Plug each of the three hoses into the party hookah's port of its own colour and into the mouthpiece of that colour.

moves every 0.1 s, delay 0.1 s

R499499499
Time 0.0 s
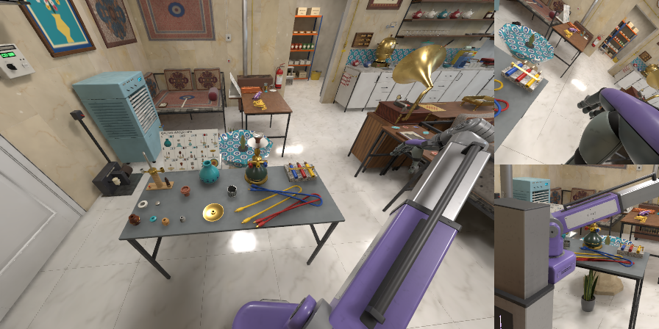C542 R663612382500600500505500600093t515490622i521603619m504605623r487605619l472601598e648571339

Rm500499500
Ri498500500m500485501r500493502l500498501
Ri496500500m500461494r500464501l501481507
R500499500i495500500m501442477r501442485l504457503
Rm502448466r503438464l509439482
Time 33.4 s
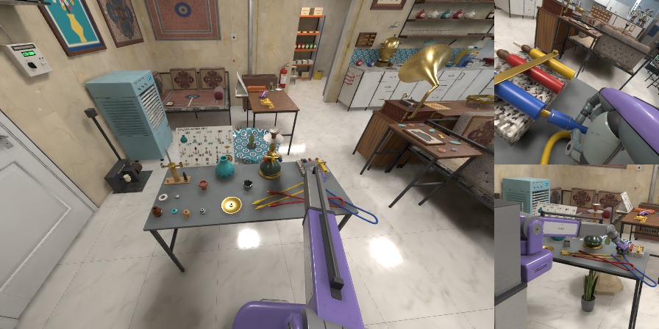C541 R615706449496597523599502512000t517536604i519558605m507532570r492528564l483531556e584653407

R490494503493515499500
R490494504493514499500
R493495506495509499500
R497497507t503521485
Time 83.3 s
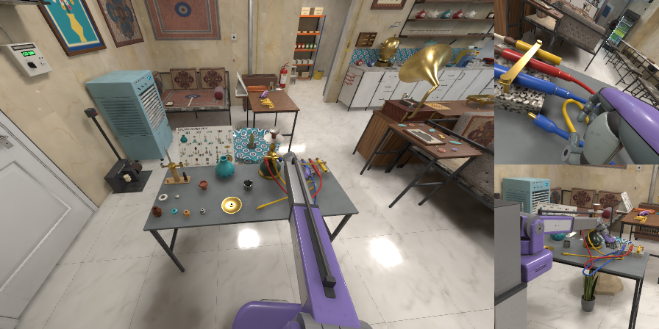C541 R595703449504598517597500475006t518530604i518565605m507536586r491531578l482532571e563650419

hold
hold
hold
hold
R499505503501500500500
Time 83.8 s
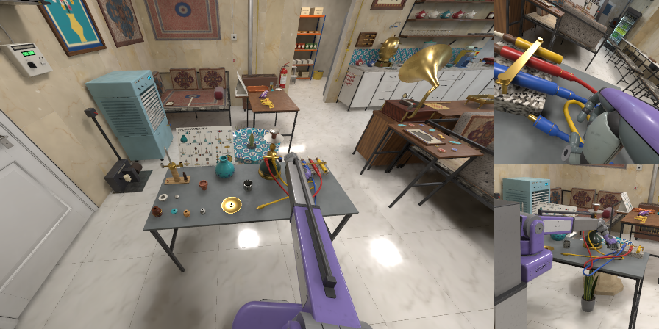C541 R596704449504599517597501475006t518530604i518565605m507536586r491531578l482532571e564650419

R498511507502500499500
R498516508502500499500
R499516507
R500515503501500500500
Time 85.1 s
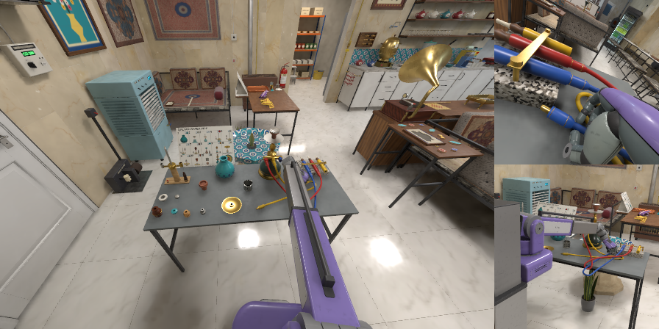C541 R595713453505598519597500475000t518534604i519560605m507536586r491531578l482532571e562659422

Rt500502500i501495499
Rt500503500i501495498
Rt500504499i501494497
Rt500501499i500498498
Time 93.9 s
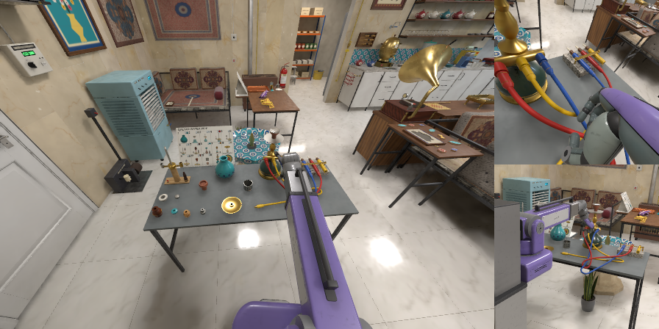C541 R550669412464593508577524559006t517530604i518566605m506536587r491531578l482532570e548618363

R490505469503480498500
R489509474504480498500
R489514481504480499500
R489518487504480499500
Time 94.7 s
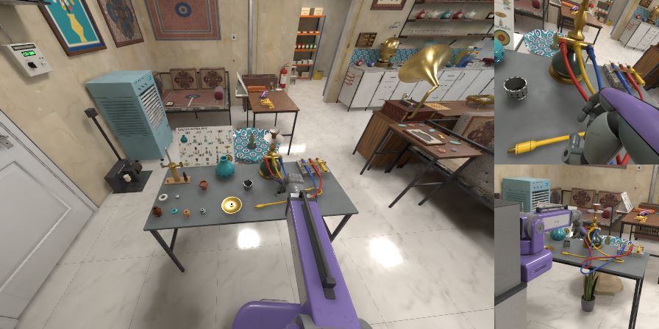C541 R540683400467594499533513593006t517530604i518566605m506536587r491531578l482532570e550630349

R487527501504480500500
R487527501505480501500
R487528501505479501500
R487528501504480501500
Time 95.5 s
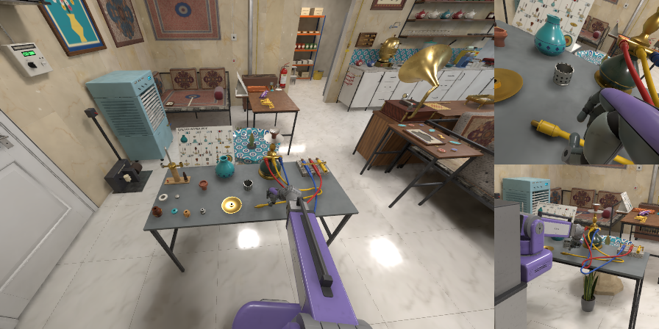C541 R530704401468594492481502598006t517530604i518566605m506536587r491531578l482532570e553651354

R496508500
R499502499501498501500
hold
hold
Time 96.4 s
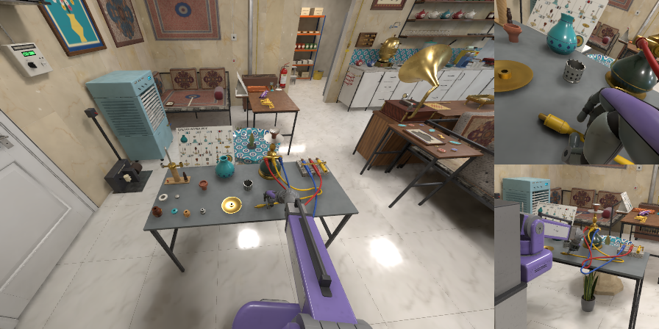C541 R528711401470595493477500597006t517530604i518566605m506536587r491531578l482532570e551657355

R500510499500500499500
hold
hold
Rt500501500i500499500
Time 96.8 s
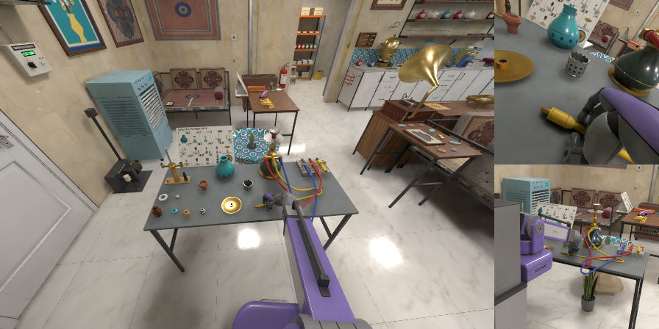C541 R528714401472596493477501597006t517530604i518565605m506536587r491531578l482532570e551659355

Rt500505501i500496500
hold
Rt500504500i501495499
Ri501495499
Rt500501500i501495499
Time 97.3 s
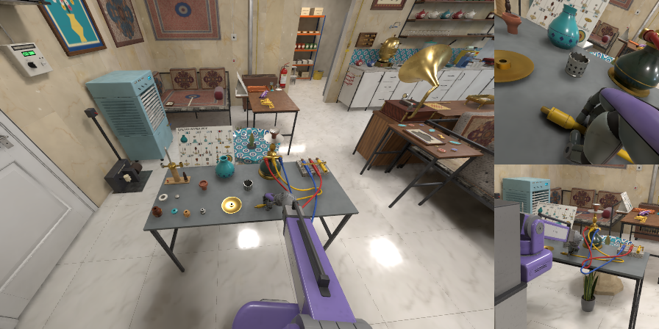C541 R528714401472596493477501597000t517535604i519560604m506536587r491531578l482532570e551659355

Rt500502500i500495499
Rt500503500i501495498
Rt500504500i501495498
Rt501503498i501495497
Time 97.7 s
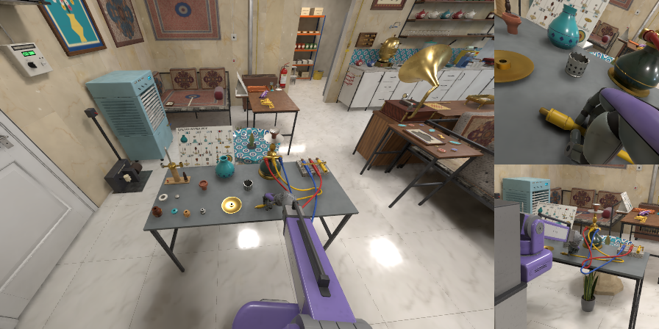C541 R528714401472596493477501597000t517536604i519559605m506536587r491531578l482532570e551659355

Rt501511493i502487491m500499497r500499496l501499498
Rt502519487i504481484m500498496l501499496
Rt502522485i504479482m500498496r500499496l502499496
Rt502522486i503480483m500498496r500499496l502500496
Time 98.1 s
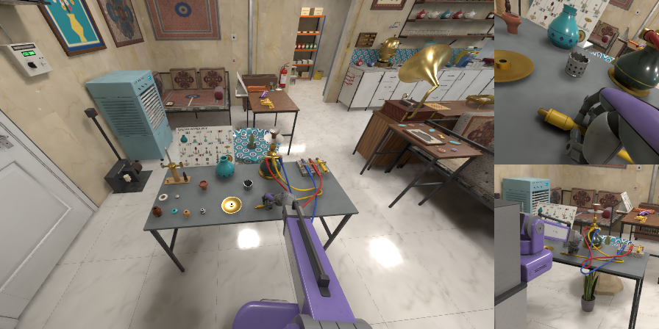C541 R528714401472596493477501597000t518537603i520557604m506535583r492530575l482531567e551659355

Rm501498496r500499496l502500496
R501489500500500502500m501499496r500499496l501499496
R501477500499501504500m500499496r500499496l501499496
R500464504499505507500t503521485m500499496r500499496l500499496
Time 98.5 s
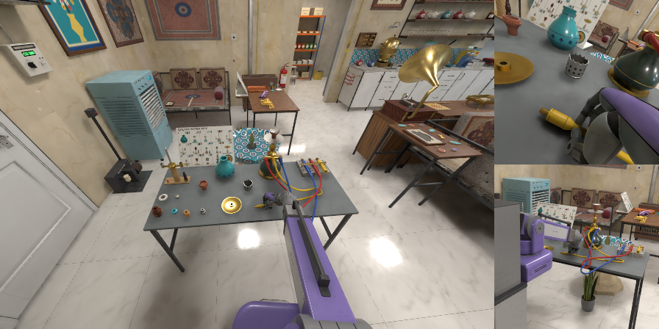C541 R528711401469595492477500597000t517537604i519557604m507533579r492529571l484530562e551656355

R499456507498509509500m500499496r500499496
R498452511499514511500m500499496r500499496l500500498
R497452513499516511500m500499496r500499496l500501498
R496453514500518511500m500500496r500500496
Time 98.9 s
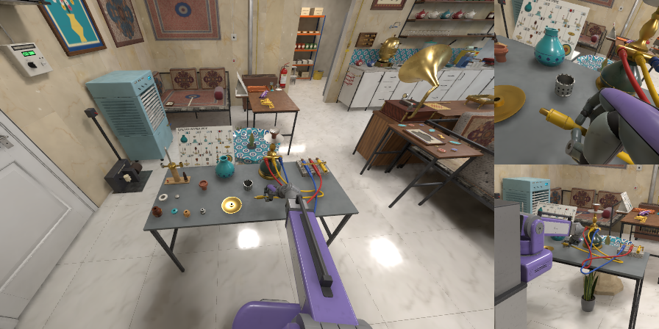C541 R526693405456590497493501600000t517537604i519557604m507532574r492528567l483530558e552644355

R496454515500518511500
R496455514501518511500m500501498
R496454513502517511500m500501498r500501498
R496453513503518511500
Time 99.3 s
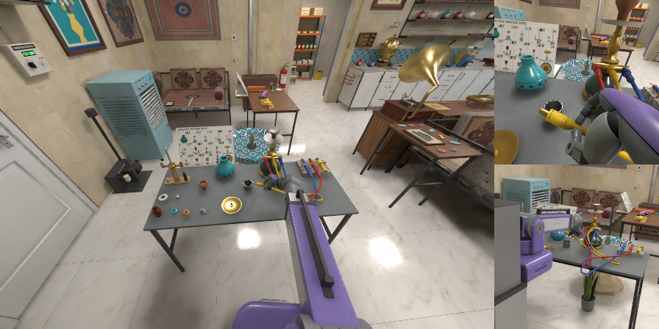C541 R524675412444582509518501598000t517538604i519557604m507532571r492528565l483531557e549632354

R496453513504518511500m500500499r500501498
R497454513504518511500
R499457511504518510500
R505462510504519508500i505479482
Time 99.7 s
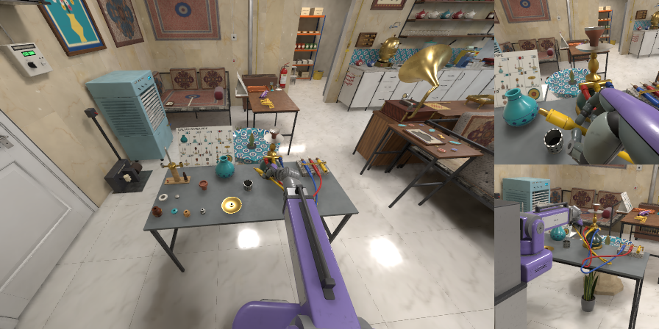C541 R522657418437573527541501591000t517538604i519558604m507533570r492529564l483531557e545622352

R513467508504520505500
R521473506503521504500
R526479504503521502500
R531484503502521501500
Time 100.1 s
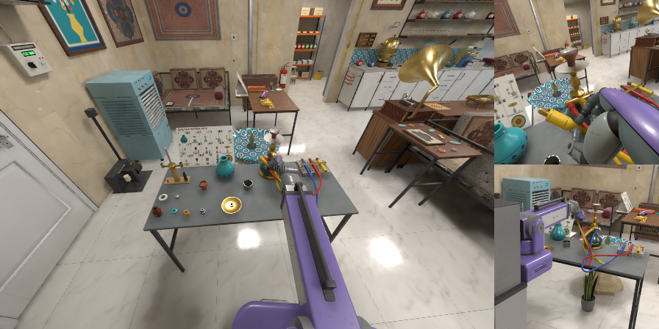C541 R530645421443567547564501577000t517538604i519558604m507533570r492529564l483531557e543616350

R534486502501522500500
R535487502501522500500
R535487503501522500500
R535488503501521500500
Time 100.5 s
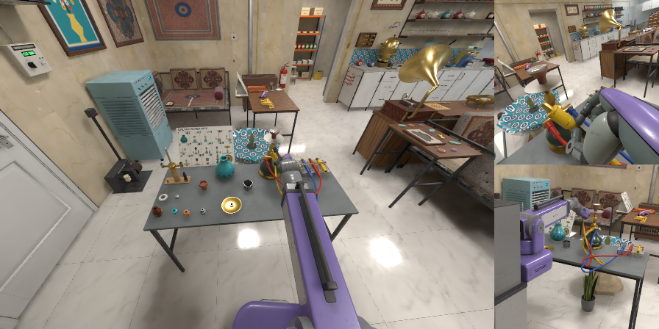C541 R543640423458565563583501556000t517538604i519558605m507533570r492529564l483531557e543612349

R535488503501522500500
R535487503501522500500
R533488503500521499500
R529490502500518499500
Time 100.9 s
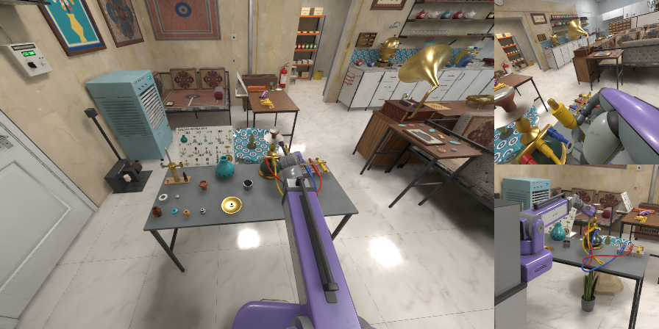C541 R557635425476564573595501530000t517538604i519557604m507533570r492529564l483531557e544609353

R522492502500514499500
R513494501500508499500
R506497500500504499500
hold
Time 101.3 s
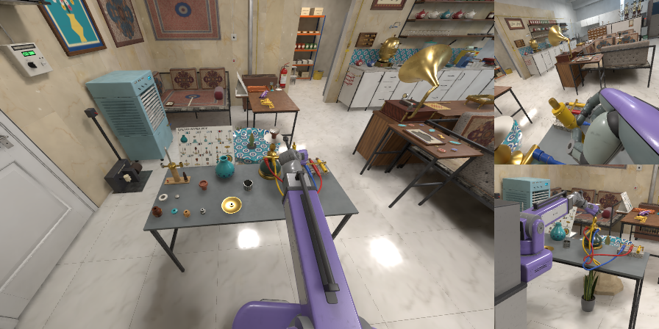C541 R563633426486564575598501517000t517538604i519557604m507533570r492529564l483531557e543607356

hold
hold
R512502500501503500500
R525506501501506500500
R539510502502509500500
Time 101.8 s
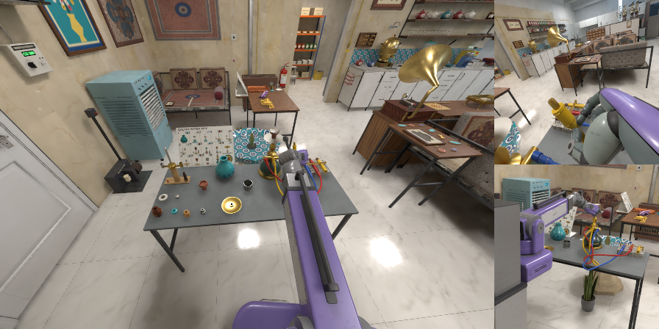C541 R566634426489564576599500515000t517538604i519557604m507533570r492529564l483531557e545608357

R548513503503512500500
R553515503503514500500
R555515503503515500500
R556516503503515499500
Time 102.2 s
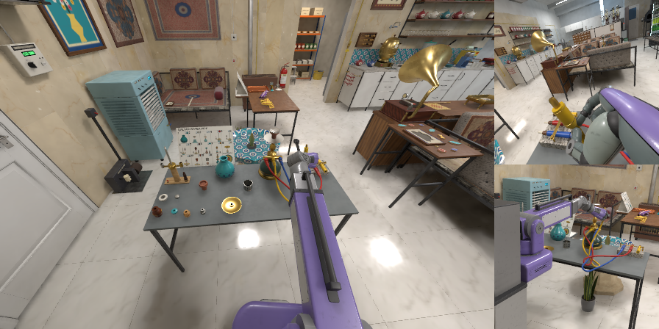C541 R585639428501561579600501499000t517538604i519557605m507533570r492529564l483531557e556614362

R556516504503515499500
R553520505503514499500t504521485
R550523505502512499500
R546530505500509499500
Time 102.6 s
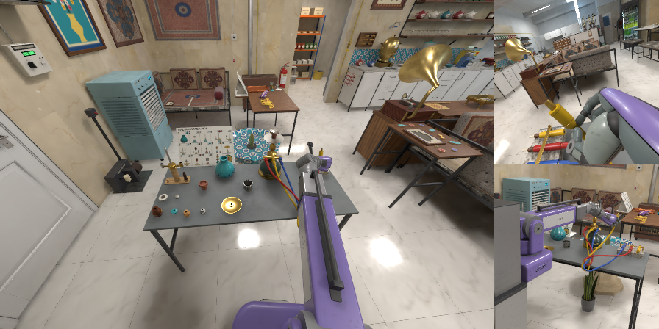C541 R606647430516558580598501480000t516538603i519558605m507533570r492529564l483531557e568622369

R542534506498507500500
R536539507497505500500
R532542507497503501500
R527544507496501501500
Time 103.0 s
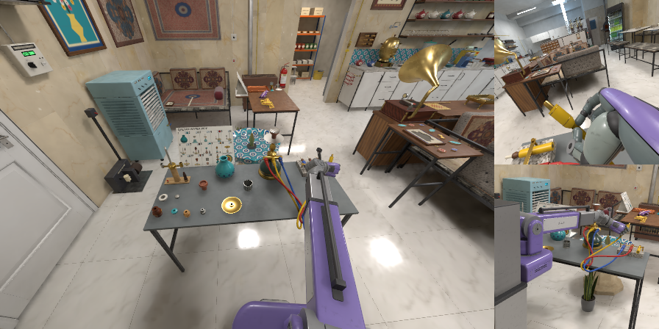C541 R622661433523560577596500471000t516538603i519558605m507533570r492529564l483531557e579634376

R526544507496500501500
R524544508494499501500
R523543508493499502500
R518541508490497503500
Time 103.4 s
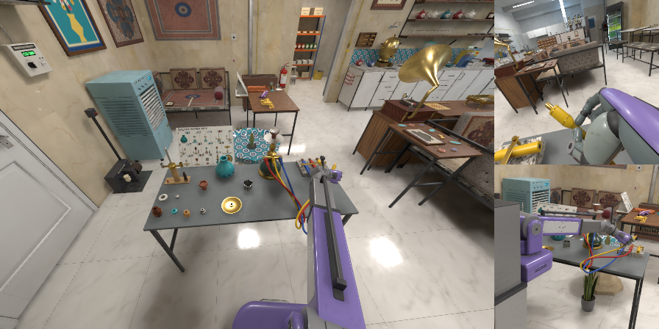C541 R632680436522565573596500471000t517538603i519558606m507533570r492529564l483531557e588647382

R515537508487496504500
R510530508486495504500
R506522507486494503500
R503516506486494503500
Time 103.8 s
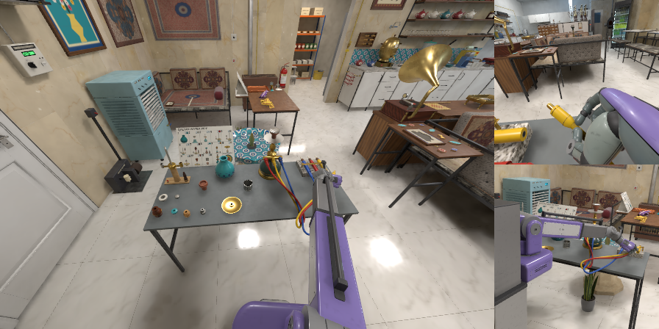C541 R637694439515577562597500476000t517538603i519558606m507533570r492529564l483531557e594653389

R501514506486494503500
R501512508487494503500
R501512510488494502500
R503509516491496501500
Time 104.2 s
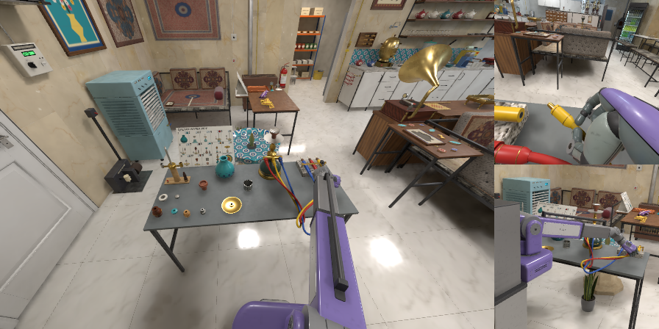C541 R637701441507588547599500484000t517538603i519558606m507533570r492529564l483531557e598654397

R503506521
R502502516499499500500
hold
hold
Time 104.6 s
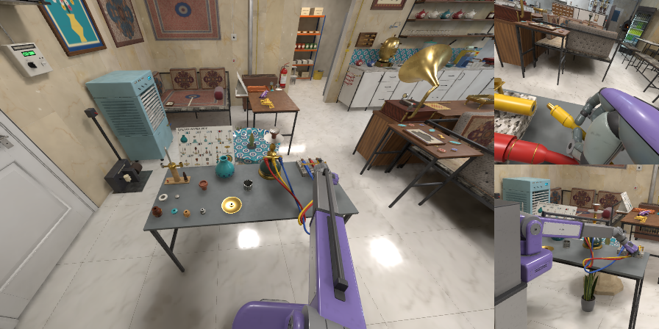C541 R638704447506591542599500486000t517538603i519558606m507533570r492529564l483531557e599655404

hold
R501498500
R500498500500499500500
R498496501499497501500
R496495502498496501500
R495494503497494501500
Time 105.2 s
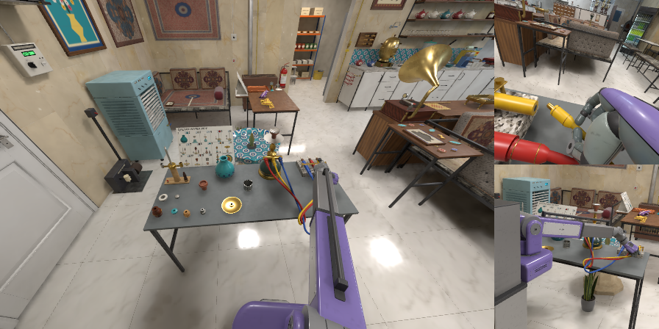C541 R637704448504591541599501488000t517538603i519558606m507533570r492529564l483531557e599654404

R495494502497494501500
R496494502497494502500
R496495502498496501500
R498496501499497501500
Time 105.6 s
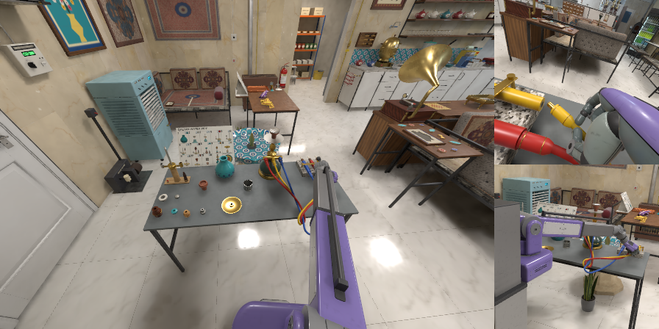C541 R635702449500593537600502496000t517538603i519558606m507533570r492529564l483531557e599651405

hold
hold
hold
R500500499
R500503499
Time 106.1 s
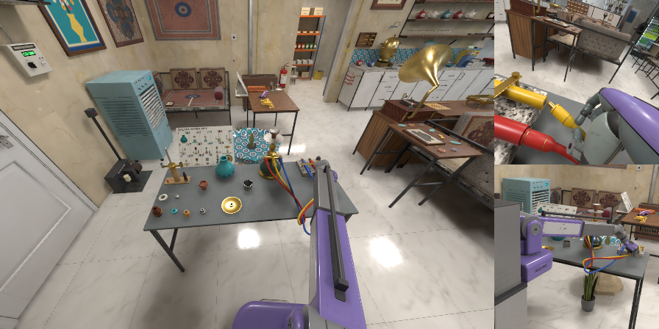C541 R635702449499593536600503497000t517538603i519558606m507533570r492529564l483531557e600651405

R499503501
R499500504
R500499505
R500499504
